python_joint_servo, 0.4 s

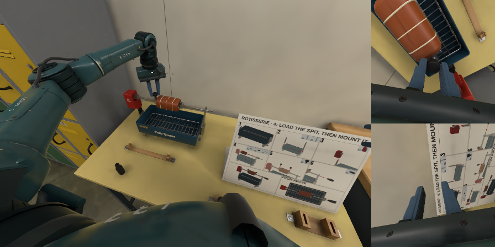R joints 79 95 -65 137 71 -57 -51, 429 -320 361, 75 14 -65, -63 -13 -76, 30. L joints 88 39 -80 59 -96 97 -118, 590 334 260, 0 0 -100, -68 73 0, 23. Torso joints 482. Base. Head 18 44. Camera 107 25 594, 68 22 -69, 31 -95 0
right.servo_j([1.378, 1.651, -1.139, 2.393, 1.248, -1.003, -0.890])
right.gripper.move(0.030)
left.servo_j([1.543, 0.689, -1.397, 1.024, -1.671, 1.695, -2.060])
left.gripper.move(0.023)
torso.move(0.482)
base.move(0.000, 0.000, 0.000)
head.move(0.313, 0.768)

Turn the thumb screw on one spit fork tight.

right.servo_j([1.378, 1.648, -1.139, 2.391, 1.247, -1.004, -0.890])
left.servo_j([1.547, 0.686, -1.412, 1.017, -1.662, 1.690, -2.886])
left.gripper.move(0.000)
head.move(0.312, 0.767)
